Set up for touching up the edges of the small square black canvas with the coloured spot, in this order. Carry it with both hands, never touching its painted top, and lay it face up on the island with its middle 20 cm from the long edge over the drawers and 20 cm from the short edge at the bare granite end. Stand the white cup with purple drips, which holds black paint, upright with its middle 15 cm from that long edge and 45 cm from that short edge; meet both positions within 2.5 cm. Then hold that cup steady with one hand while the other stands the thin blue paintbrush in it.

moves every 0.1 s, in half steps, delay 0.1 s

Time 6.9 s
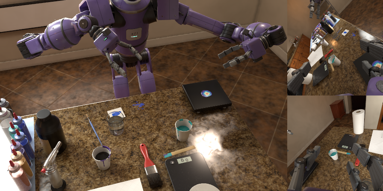C542 R488672488571548449430548447080e369677532 L589690512413543478504552585124e617698597

R578564526530492496500 L502544520484520475500e512474525
R576564528528492496500 L502544520484520475500e512472525
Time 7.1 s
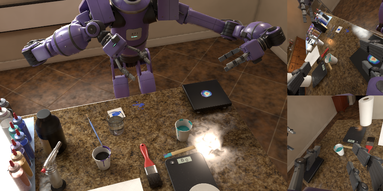C542 R497679491573553457432555451080e376682526 L590694514416550481516557581124e618695600

R576566530528490498500 L504544520484520475500e510476527
R576564532528490498500 L504542520484518475500e508484523
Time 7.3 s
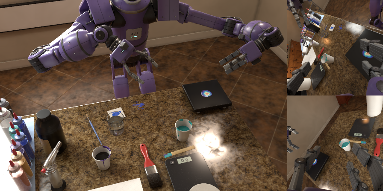C542 R506686494575556466434560455080e383687521 L590699516419557484528560575124e619692603

R574564534528492498500 L504544520484518475500
R571564538528492496500 L504544520484520475500
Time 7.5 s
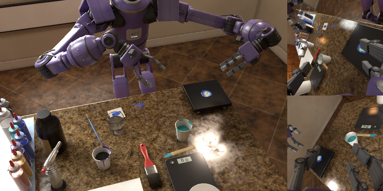C542 R514693498577559475436566460080e390693517 L590704519424564486539561569124e620692605

R571562540528492496500 L504544520484520475500
R569564542528492498500 L504544520484520475500
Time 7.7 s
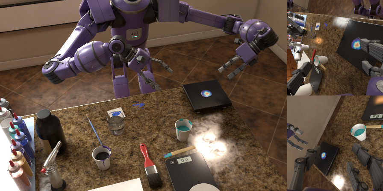C542 R522700502578560484438571465080e397699516 L591709521430570487550561561124e620693607

R569562544526492498500 L505542518482520475500
R568562548526492498500 L505544518482520475500
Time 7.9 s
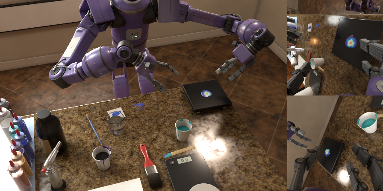C542 R530707507579561493440574471080e404705515 L592714523436576487560560553124e620693610

R568562550528492496500 L502544520484520475500
R564560549526492496500 L504542520484520475500
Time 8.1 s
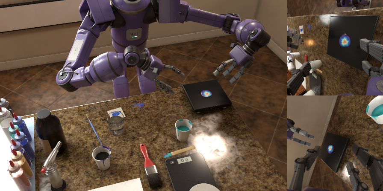C542 R538714512580560502442578477080e411711515 L592719525443581487570557544124e620694613

R560556549524492498500 L505544518484520475500
R551546542522494498500 L505544518484518475500
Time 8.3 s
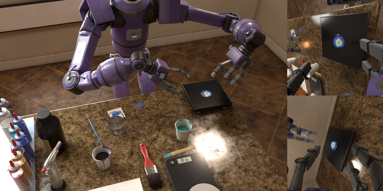C542 R544721518580559510443580483080e417716517 L592724527450585486578552534124e620695617

R538536533516496499500 L503540518484518477500
R521520520508498499500 L503534516487516481500
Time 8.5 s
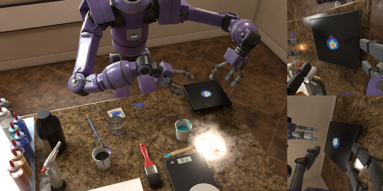C542 R549725522580558516443582488080e421720518 L593729529457589484585546525124e619696621

R508506507 L503526512491512485500
L502516506495506492500
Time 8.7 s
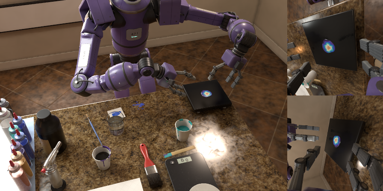C542 R550726523580557516444582488080e422721519 L593732531461590482589542519124e619696623

L500506502498502496500
hold
